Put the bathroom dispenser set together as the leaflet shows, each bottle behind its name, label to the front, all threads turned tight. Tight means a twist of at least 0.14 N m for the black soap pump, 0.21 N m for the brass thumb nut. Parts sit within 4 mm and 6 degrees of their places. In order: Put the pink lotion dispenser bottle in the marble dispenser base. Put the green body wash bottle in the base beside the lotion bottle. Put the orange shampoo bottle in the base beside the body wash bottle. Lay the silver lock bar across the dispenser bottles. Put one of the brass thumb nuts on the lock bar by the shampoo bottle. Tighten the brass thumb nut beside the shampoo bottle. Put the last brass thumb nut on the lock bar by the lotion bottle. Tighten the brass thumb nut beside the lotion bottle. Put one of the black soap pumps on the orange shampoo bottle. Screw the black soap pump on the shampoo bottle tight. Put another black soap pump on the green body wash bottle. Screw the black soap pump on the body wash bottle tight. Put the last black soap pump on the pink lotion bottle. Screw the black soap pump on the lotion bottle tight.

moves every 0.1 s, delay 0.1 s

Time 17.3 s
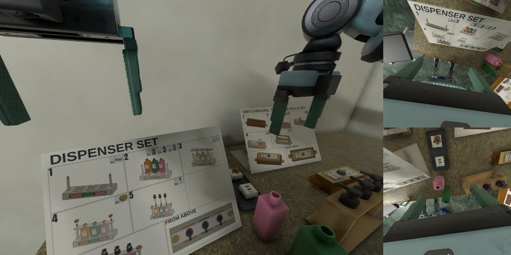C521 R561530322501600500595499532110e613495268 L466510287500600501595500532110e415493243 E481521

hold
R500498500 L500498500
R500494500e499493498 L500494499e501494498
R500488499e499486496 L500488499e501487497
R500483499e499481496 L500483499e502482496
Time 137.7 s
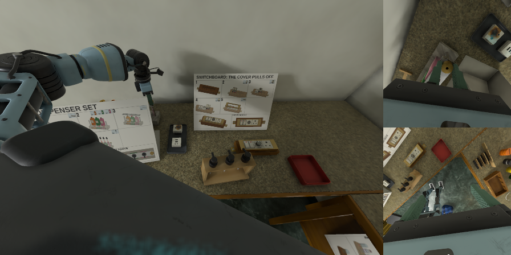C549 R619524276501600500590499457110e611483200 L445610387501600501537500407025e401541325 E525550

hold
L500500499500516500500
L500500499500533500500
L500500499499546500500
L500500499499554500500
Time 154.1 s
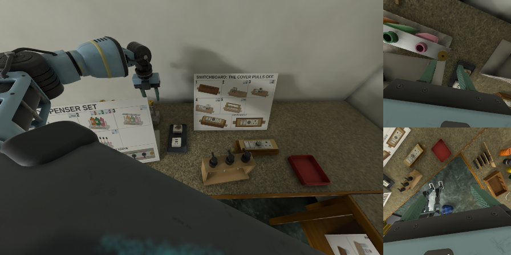C549 R619524276501600500590499457110e611483200 L452600381500600501599500514050e400539324 E525550

L547486463500491500500
L548491460499491500500
L548496458499491500500
L547499456499490500500e520495508
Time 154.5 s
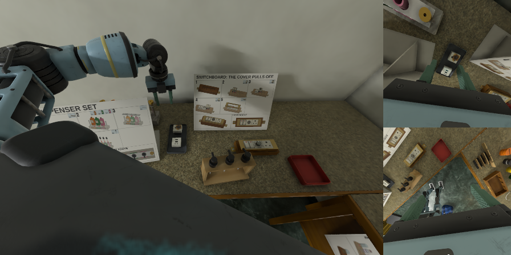C549 R619524276501600500590499457110e611483200 L473596364500600501596500527050e406537327 E525550

L544501455499490500500e522495508
L544502453500491500500e524495508
L542502452500491500500
L541502450499490500500
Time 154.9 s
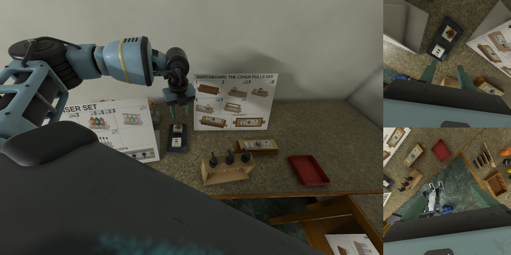C549 R619524276501600500590499457110e611483200 L492597344499600501592500540050e417535331 E525550

L539502449499490499500
L537502448500490499500
L535502447500490500500e540496504
L533502447499491500500e542496502
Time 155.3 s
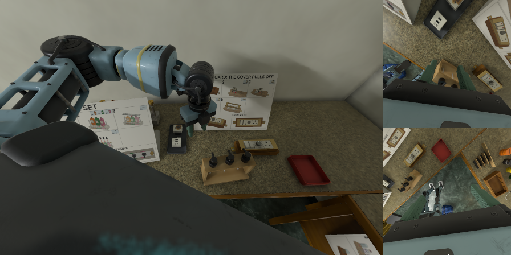C549 R619524276501600500590499457110e611483200 L508598322499600501585500553050e433534333 E525550

L529503451499492499500e540499500
L524506457499493499500e536502499
L516507471500495500500
L508506485500497500500
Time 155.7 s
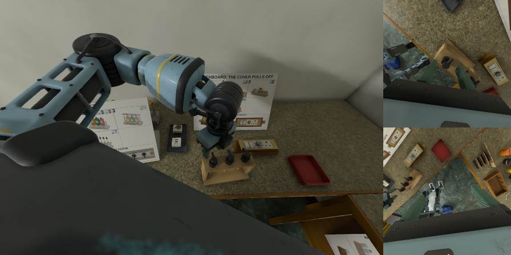C549 R619524276501600499590499457110e611483200 L518599305500600500579500561050e445534333 E525550

L503504494
hold
hold
hold
hold
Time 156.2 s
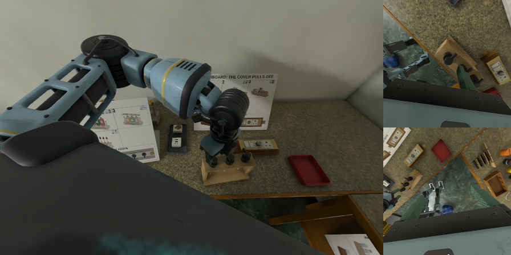C549 R619524276501600500590499457110e611483200 L519601302500600500578500562050e449535333 E525550

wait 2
L500504501
L500510502
L501519502
L501525502500499500500
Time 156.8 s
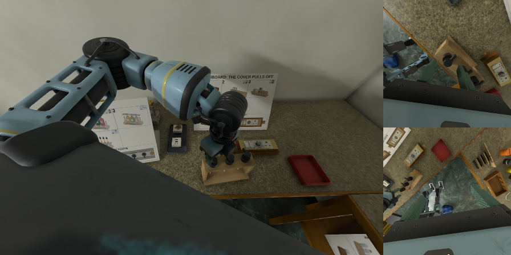C549 R619524276501600500590499457110e611483200 L519605303500600500578500562050e450537333 E525550

L501526501
L500523500
L500515500
L500508500
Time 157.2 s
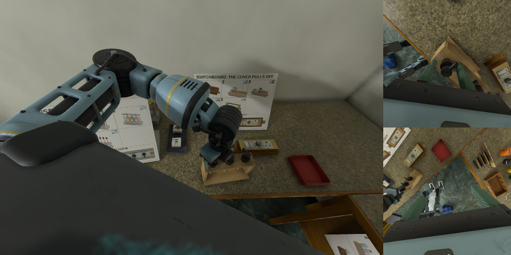C549 R619524276500600500590499457110e611483200 L519614303500600500578500563050e451543333 E525550

hold
L500501500
hold
hold
L500500500500500500460
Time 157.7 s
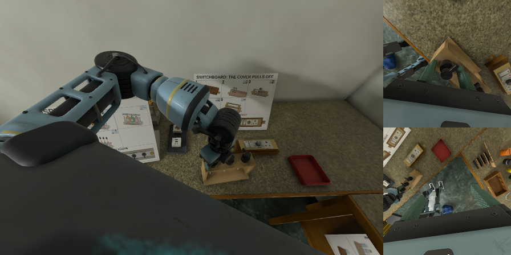C549 R619524276501600500590499457110e611483200 L520615303500600500578500563050e451543333 E525550

L500500500500500500460
L500500500500500500460
hold
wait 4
L500490500
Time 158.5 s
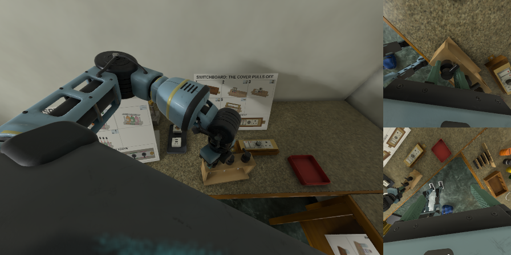C549 R619524276500600500590499457110e611483200 L520615303500600500578500563031e451543333 E525550

L500478500
L500461500
L500447500e494468499
L499439503500499500500e493463497
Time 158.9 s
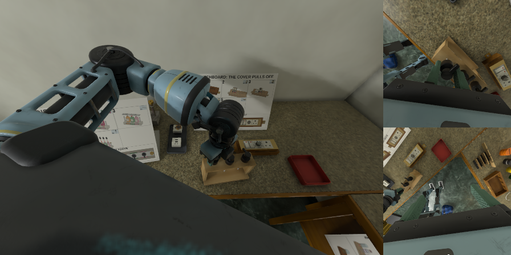C549 R619524276500600500590499457110e611483200 L520603303500600500578500563031e449534333 E525550

L496440506500496500500
L488452516500489501500
L479467529500481501500
L468483542499472500500
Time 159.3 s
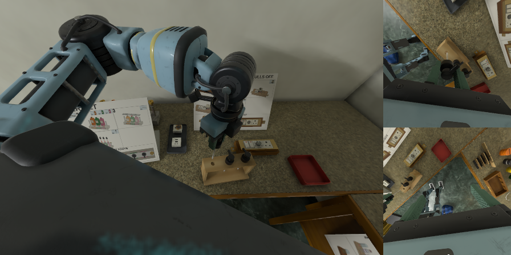C549 R619524276500600500590499457110e611483200 L517582307500600501573499569031e444525332 E525550

L460493549500465500500
L456498551500463501500e450500494
L454498550500462501500
L453497548500462500500
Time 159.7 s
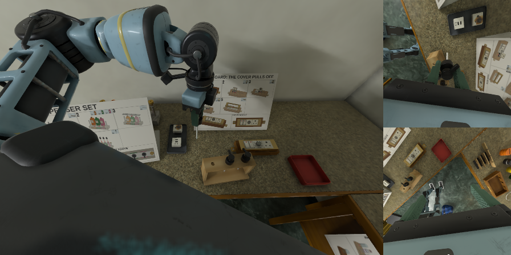C549 R619524276501600500590499457110e611483200 L499577329500600499526501597031e419524329 E525550

L451498546500462501500
L449497545501462501500
L447497543501461501500e464503485
L446498540500461500500e468504485
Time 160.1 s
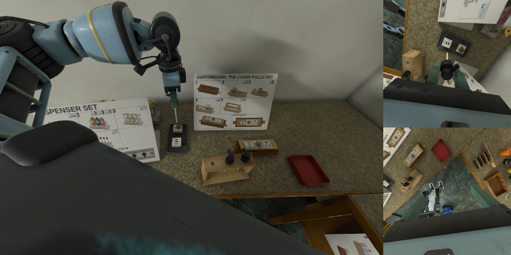C549 R619524276500600500590499457110e611483200 L477576349501600499469501595031e402527324 E525550

L445497538500461500500e471505485
L443498536501461501500e474505485
L442500534501462501500e477506486
L440501532500462501500e480506487
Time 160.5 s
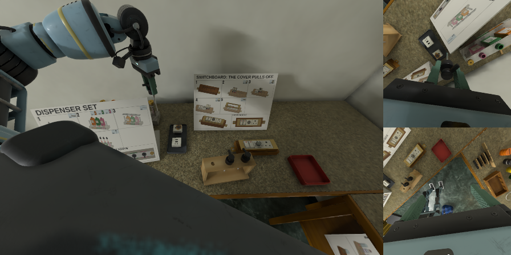C549 R619524276500600500590499457110e611483200 L453575365501600500421501562031e391529317 E525550

L439501530500462501500e483505488
L439500527501462500500e484506488
L438501525501462500500e487504490
L436502522500462501500
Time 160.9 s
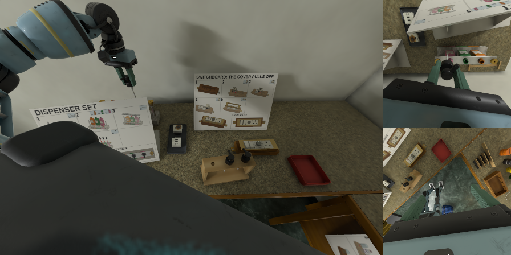C549 R619524276500600500590499457110e611483200 L426575377502600500400502509031e384532312 E525550

L437502521500463501500
L443504517501468501500
L453506513501474501500
L469507508501483501500
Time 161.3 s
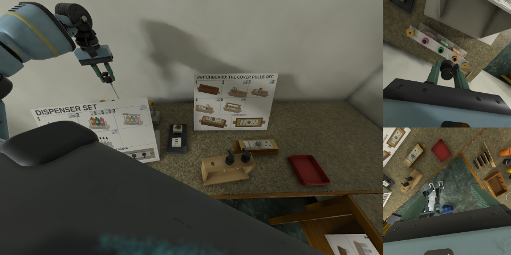C549 R619524276500600500590499457110e611483200 L401577385501600501409502459031e382533311 E525550

L485506505500491501500
L495503502
L500501501500499500500
L500500500
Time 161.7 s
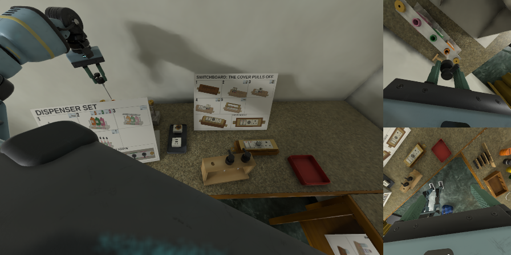C549 R619524276500600500590499457110e611483200 L394579387501600501415501447031e382534311 E525550

hold
hold
hold
hold
L501502500
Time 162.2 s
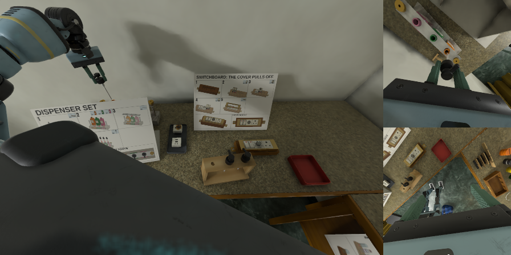C549 R619524276500600500590499457110e611483200 L394579387501600501415501447031e382534311 E525550

L501504500
L501509500501500500500
L500515501
L500522501
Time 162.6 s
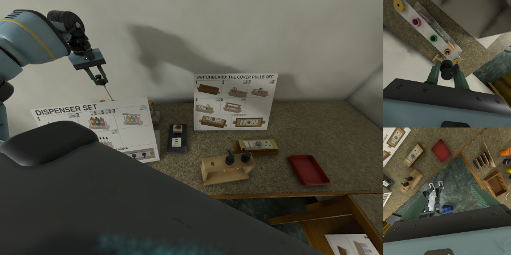C549 R619524276500600500590499457110e611483200 L395582387501600502415501447031e381535310 E525550

L500527500
L500529500
L500527500
L501520500
